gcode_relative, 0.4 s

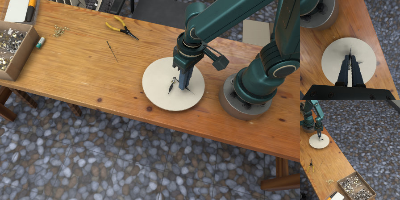R 192 29 772, -8 5 -100, 51 86 0, 7. Camera 229 371 1293, 8 -45 -89, -97 -25 4

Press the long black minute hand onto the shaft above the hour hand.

G91 G1 X0.0 Y-0.2 Z-5.3 A0.0 B0.0 C0.0 S7.0
